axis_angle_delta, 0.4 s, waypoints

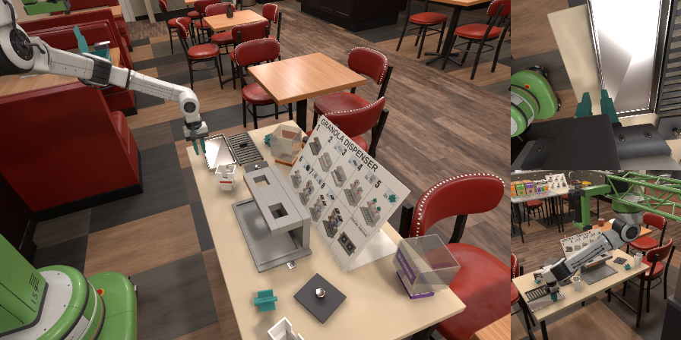R 712 277 820, 0 0 -100, 100 1 0, 20. Base. Camera 678 -813 1549, 18 75 -63, 95 -31 -9

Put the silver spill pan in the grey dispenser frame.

position: 1.3 3.3 -0.6; rotation: 0.55 -0.72 -0.43 0.1
base: 0.0 0.0 0.0
